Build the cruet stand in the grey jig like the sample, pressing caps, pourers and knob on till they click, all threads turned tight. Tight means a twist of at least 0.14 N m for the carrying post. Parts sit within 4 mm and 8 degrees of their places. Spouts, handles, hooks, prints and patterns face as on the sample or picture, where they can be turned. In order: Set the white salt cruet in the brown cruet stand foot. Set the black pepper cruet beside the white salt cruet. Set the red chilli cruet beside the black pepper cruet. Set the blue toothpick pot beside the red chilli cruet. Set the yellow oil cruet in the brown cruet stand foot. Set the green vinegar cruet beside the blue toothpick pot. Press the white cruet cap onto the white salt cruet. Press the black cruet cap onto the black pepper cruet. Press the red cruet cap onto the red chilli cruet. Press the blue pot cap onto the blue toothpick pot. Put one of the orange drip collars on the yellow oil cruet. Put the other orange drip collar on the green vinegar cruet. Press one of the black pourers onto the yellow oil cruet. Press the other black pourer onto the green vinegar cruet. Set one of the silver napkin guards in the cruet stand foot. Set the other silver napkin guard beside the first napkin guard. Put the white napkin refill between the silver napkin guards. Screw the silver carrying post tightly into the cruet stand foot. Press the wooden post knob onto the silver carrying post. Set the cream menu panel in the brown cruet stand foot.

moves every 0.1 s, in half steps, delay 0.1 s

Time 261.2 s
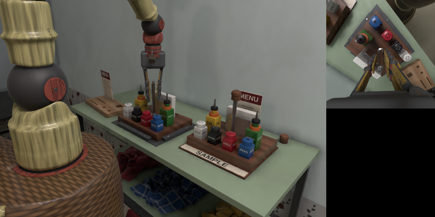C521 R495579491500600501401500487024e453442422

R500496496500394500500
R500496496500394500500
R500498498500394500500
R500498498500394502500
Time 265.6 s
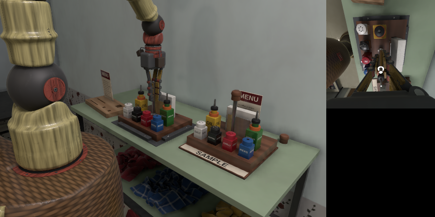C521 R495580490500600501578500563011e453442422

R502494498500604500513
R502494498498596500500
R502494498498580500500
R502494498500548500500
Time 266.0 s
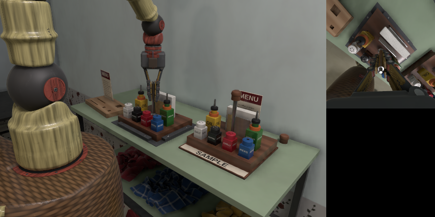C521 R495580491500600501600500493011e453442422

R502496498500518500500
R500498496
hold
hold
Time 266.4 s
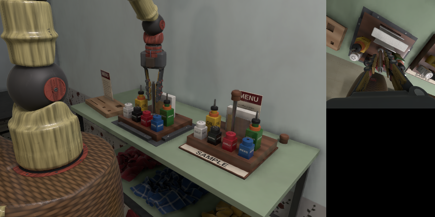C521 R495579491500600500596500471024e453442422

hold
hold
hold
R498498496
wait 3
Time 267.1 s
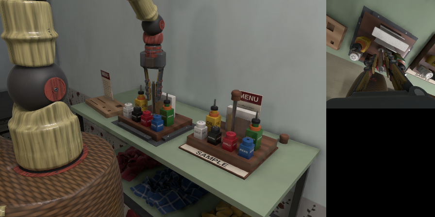C521 R495579490500600500596500472024e453442422

R502496498500466500500
R502496498500432500500
R500496496500410500500
R500498496502400500500
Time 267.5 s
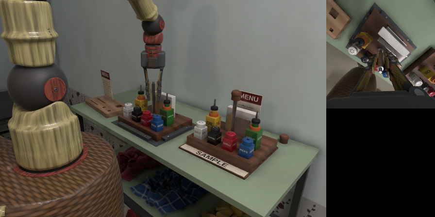C521 R495579491500600500600500504024e453442422

R500498496502396500500
R500496496500394500500
R500496498500394500500
R500498498500394502500
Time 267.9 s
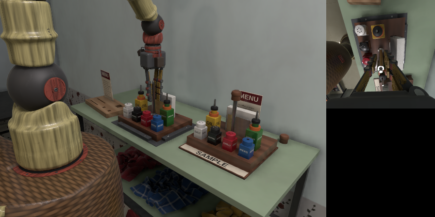C521 R495579490501600500569499573024e452442422

R500498498500394502500
R500496498500394500500
R500496496500394500500
R500498496500394500500
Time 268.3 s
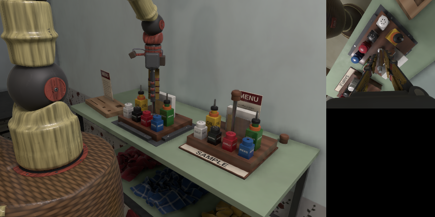C521 R495579491500600500497500600024e453442422

R502498498502394500500
R502498498502394500500
R500496496500394500500
R500496496500394500500
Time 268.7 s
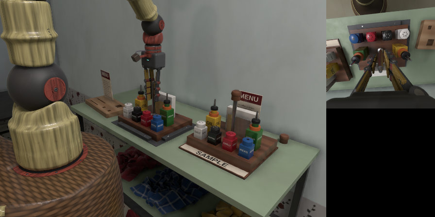C521 R495579490500600501427500568024e453442422

R500496498500394500500
R500498498500394500500
R500498498500394500500
R500496498500394500500
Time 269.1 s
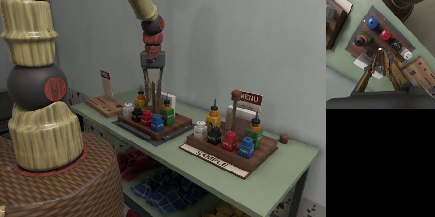C521 R495579490500600501400500496024e453442422

R500496496500394500500
R500496496500394500500
R500498498500394500500
R500498498500394500500
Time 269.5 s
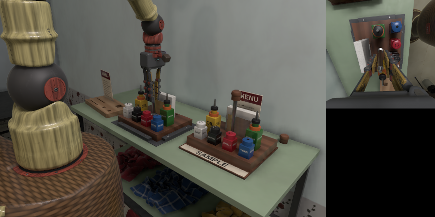C521 R495579490500600500432501427024e452442422

R500498498500394502500
R500496496502394502500
R502496498502394500500
R502496496500396500483
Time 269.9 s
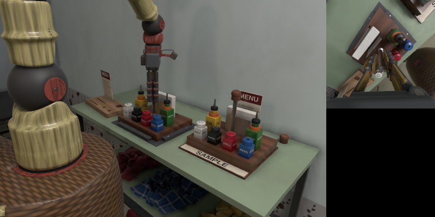C521 R495579490500600501504501400024e453442422

R500498498500406500500
R500498498502420500500
R500498496502452500500
R500496496
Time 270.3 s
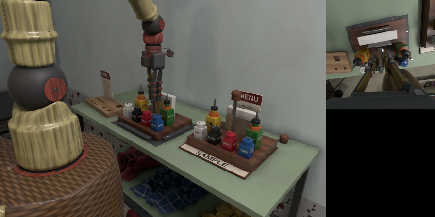C521 R495579491500600501563501422018e453442422

R500496496500498500500
R500496498500500500494
R500496498500500500494
R500496498500500500494
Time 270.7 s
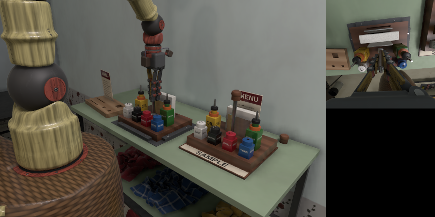C521 R495579490500600501565500424011e453442422

hold
R500496496500506500500
R500496496500534500500
R500496496500564500500
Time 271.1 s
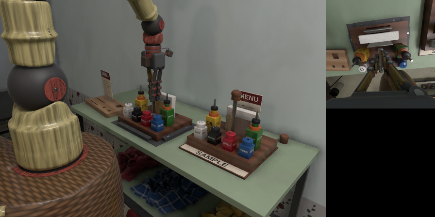C521 R495579490500600501562500421011e453442422

R500496498500588500500
R500496496500600500500
R500496496500604500500
R500496496500606500500
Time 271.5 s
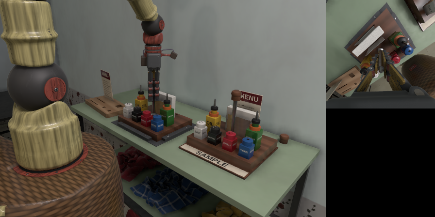C521 R495579490500600501501501400011e453442422

R500496498500606500500
R500496498500606500500
R500496498500606500500
R500496498500606500500
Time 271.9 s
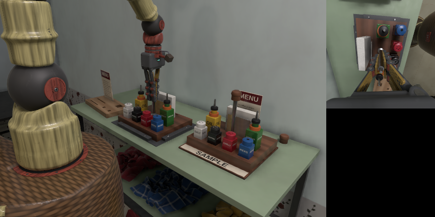C521 R495579490500600501423501436011e453442422

R498496498500606500500
R498496498500606500500
R498496498500606500500
R500496498500606500500
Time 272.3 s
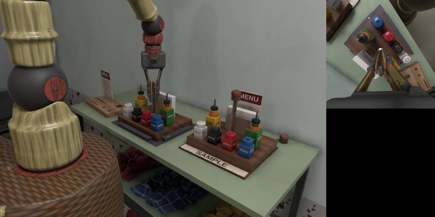C521 R495580490501600501400500509011e452442422

R500496498500606500500
R500496498500606500500
R500496498500606500500
R500494498500606500500
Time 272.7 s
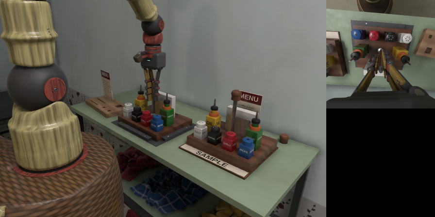C521 R495580490501600501436500577011e453442422

R500494498500606500500
R500494498500606500500
R500494498500606500500
R500494498500606500500
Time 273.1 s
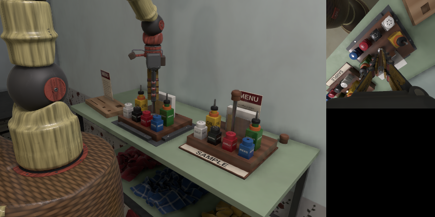C521 R495580490500600501500499600011e453442422

R500494498500606500500
R500494498500606500500
R500494498500606500500
R502494498500606500500
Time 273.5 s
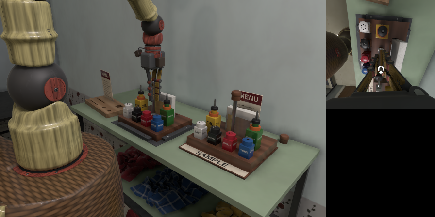C521 R495580490500600500571499571011e453442422

R502494498500606500500
R502494498500604500513
R500494498500596500500
R500494498500582500500
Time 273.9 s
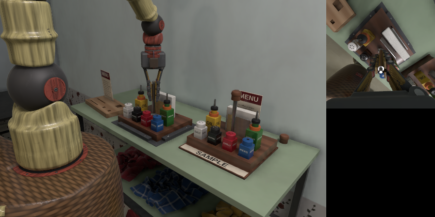C521 R495580490500600501600500493011e453442422

R500494498500548500500
hold
R500498496500502500500
hold
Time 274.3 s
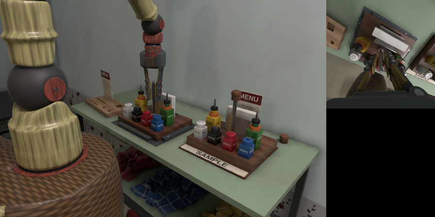C521 R495579491500600501596500472024e453442422

R500498496
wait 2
R500498498500468500500
R500498498500432502500
R500498496500410502500
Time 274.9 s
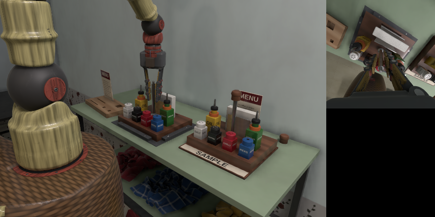C521 R495579491500600500598500481024e453442422

R502496496500400500500
R500496496502394500500
R500496498502394500500
R500498498500394500500
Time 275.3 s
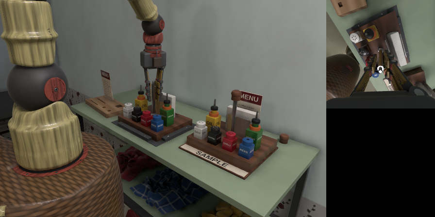C521 R495579490500600500587500550024e453442422

R500498498500394500500
R500498498500394500500
R500496496500394500500
R500496496500394500500
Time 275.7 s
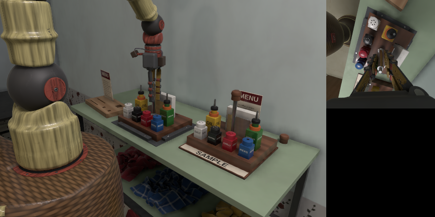C521 R495579491500600500526500597024e453442422

R500496496500394502500
R502498498500394502500
R502498498500394500500
R500498498502394500500
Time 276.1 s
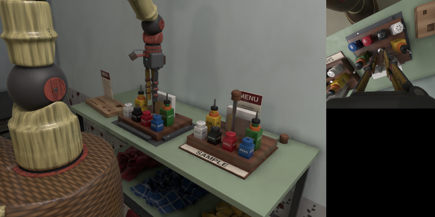C521 R495579490500600500450500586024e453442422

R500496496502394500500
R500496496500394500500
R500496498500394500500
R500498498500394500500
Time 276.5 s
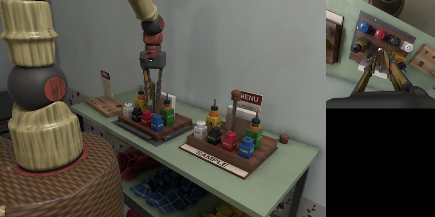C521 R495579490500600501403500525024e453442422

R500498498500394500500
R500496496500394500500
R500496498500394500500
R500496498502394500500
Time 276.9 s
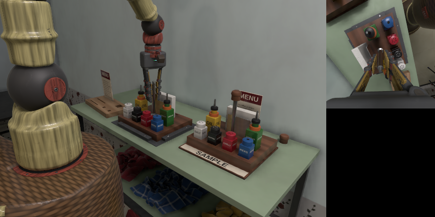C521 R495579490500600500419500441024e452442422

R500498498502394502500
R502498496500394500500
R502498496500394500500
R500496498500394500500
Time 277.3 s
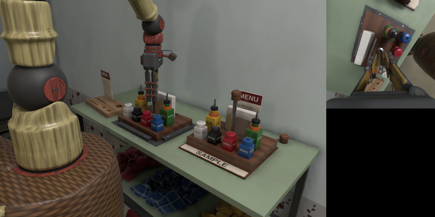C521 R495579490500600501475501403024e453442422

R500496498500396500483
R500496498502406500500
R500498496502420500500
R500498496500452500500
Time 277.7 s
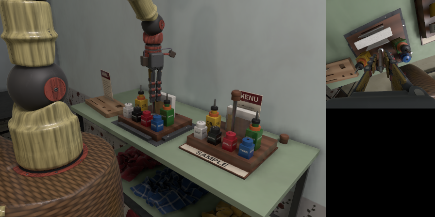C521 R495579491500600501548500412024e453442422

hold
R500496498500498500500
R500496498500500500494
R500496498500500500494
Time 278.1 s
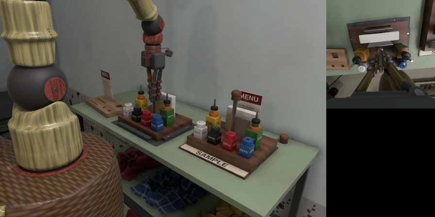C521 R495579490500600500566500425012e453442422

R500496496500500500494
hold
R502496498500506500500
R502496498500534500500
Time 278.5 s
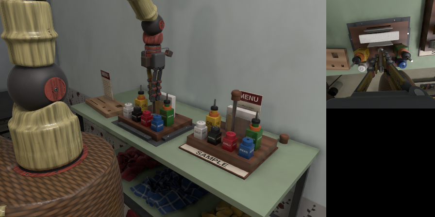C521 R495579490500600500566500425011e453442422

R500496498500564500500
R500496498500588500500
R500496496500600500500
R500496496500604500500
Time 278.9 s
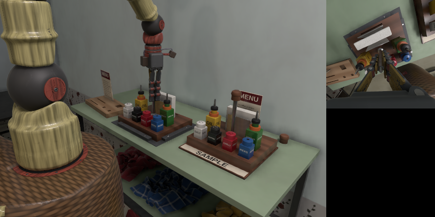C521 R495579491500600500529500404011e453442422

R500496496500606500500
R500496496500606500500
R500496496500606500500
R500496496500606500500
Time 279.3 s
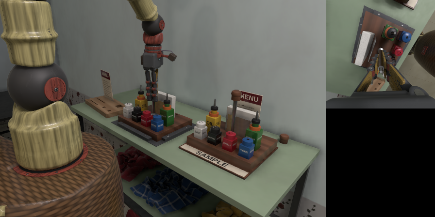C521 R495579491500600501454501411011e453442422

R500496496498606500500
R500496496498606500500
R500496496500606500500
R498496496498606500500
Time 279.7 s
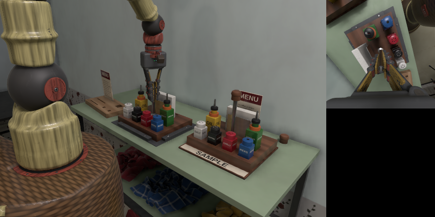C521 R495579491500600501404500470011e453442422

R498496498498606500500
R500496498500606500500
R500496498500606500500
R500496498500606500500
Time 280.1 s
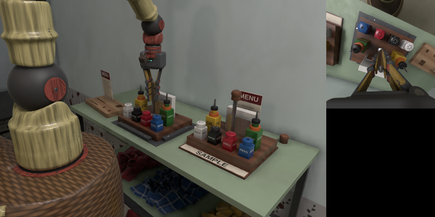C521 R495580490500600501417500555011e453442422

R500496498500606500500
R500496498500606500500
R500496498500606500500
R500496498500606500500
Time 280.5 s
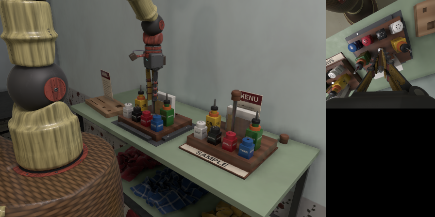C521 R495580490500600501471500596011e453442422

R500494500500606500500
R500494500500606500500
R500494500500606500500
R500494498500606500500
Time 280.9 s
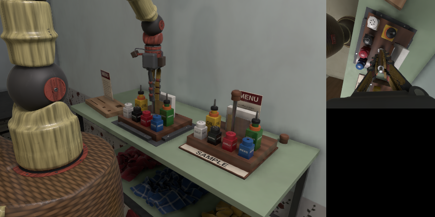C521 R495580490500600501555499583011e453442422

R500494498500606500500
R500494498500606500500
R502494498500604500513
R502494498500596500500
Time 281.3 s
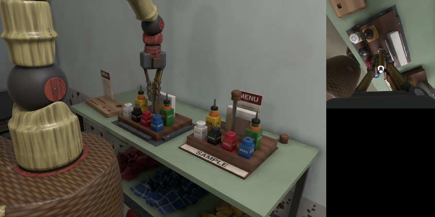C521 R495580490500600501596500529011e453442422

R502494498500580500500
R502494498500548500500
R502494498500518500500
R500498496
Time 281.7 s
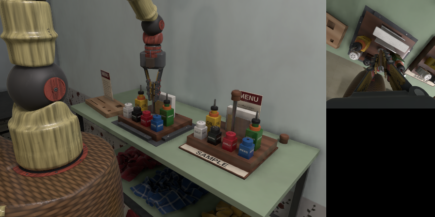C521 R495579491500600501596500473015e453442422

hold
hold
hold
R500498496500466500500
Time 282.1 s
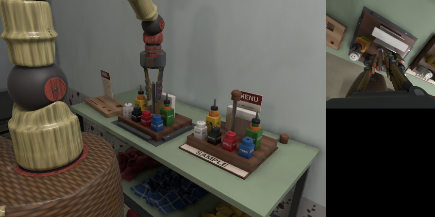C521 R495579491500600501596500472024e453442422

R500498496500432500500
R500496498500410500500
R500496498500400500500
R500496498500396502500
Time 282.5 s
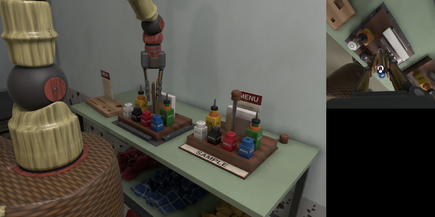C521 R495579491500600500597499523024e453442422

R500498496500394502500
R502498496502394500500
R500498496502394500500
R500496498500394500500
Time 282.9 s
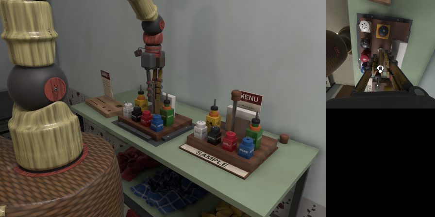C521 R495579490500600501553499585024e453442422

R500496498500394500500
R500496498500394500500
R500498496500394500500
R500498496500394500500
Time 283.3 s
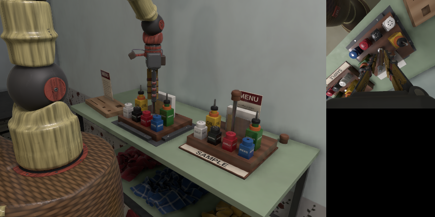C521 R495579490500600500477500597024e453442422

R500496498500394500500
R500496498500394502500
R502496498500394502500
R502498496500394500500
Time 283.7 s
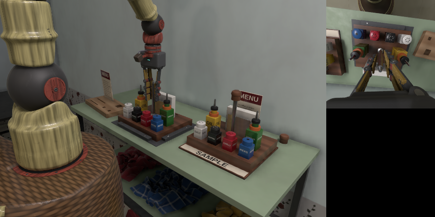C521 R495579490500600500415500552024e453442422

R500498496502394500500
R500498498502394500500
R500496498500394500500
R500496498500394500500
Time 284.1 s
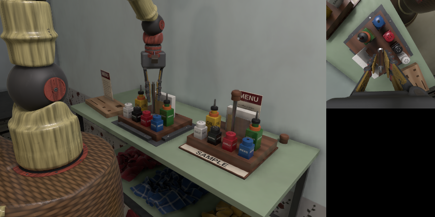C521 R495579490500600501403500476024e453442422

R500498498500394500500
R500498496500394500500
R500496496502394500500
R500496498502394500500
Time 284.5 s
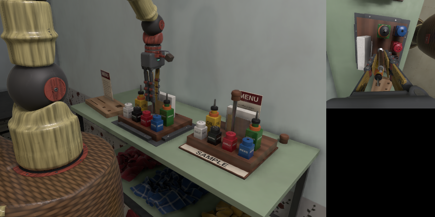C521 R495579490500600500448500414024e453442422

R500496498500394500500
R500498498500394500500
R502498498500396500483
R500498496500406500500
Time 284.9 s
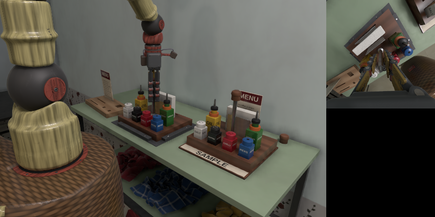C521 R495579491500600501524500403024e453442422

R500496496500420500500
R500496496500452502500
hold
hold
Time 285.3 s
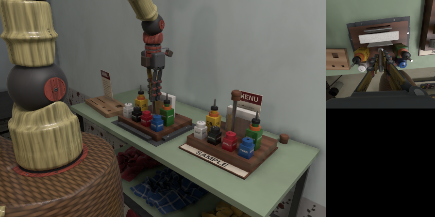C521 R495579490500600500566500425012e453442422

R500498498502500500494
R500498498502500500494
hold
hold
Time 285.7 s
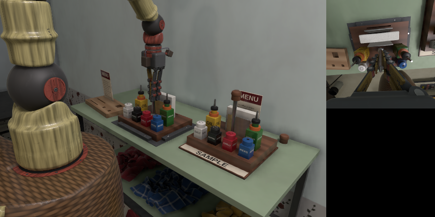C521 R495579490500600501566501425011e453442422

R502496498500506500500
R502496498500534500500
R502496498500568498500
R500496498500592498500
